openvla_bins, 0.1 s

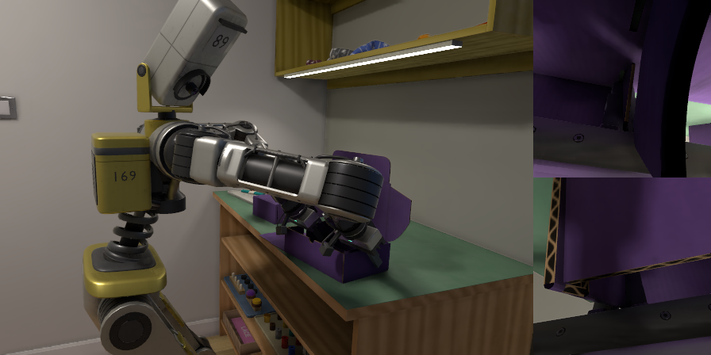R 272 210 951, 52 71 47, -54 -15 83, 9. L 160 186 1165, 55 71 44, -48 -16 86, 2. Base. Camera 400, 2 -99 -17

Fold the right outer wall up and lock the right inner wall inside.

127 129 127 128 128 128 14 128 128 128 128 128 128 0 128 128 128
